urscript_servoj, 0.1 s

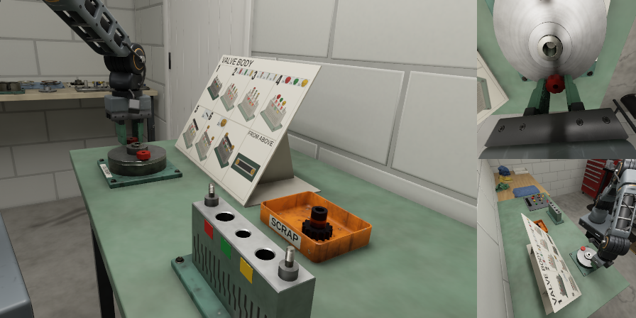R joints -35 33 91 0 56 -50, 469 286 66, -1 -1 -100, -100 8 1, 28. Torso joints 467. Camera 154 -492 297, 62 72 -33, 77 -64 4
servoj([-0.6113, 0.5800, 1.5858, -0.0044, 0.9854, -0.8789])
rq_move(178)
set_torso([0.467])

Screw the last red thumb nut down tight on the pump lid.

servoj([-0.6052, 0.5849, 1.5781, -0.0063, 0.9840, -0.3606])
rq_move(200)
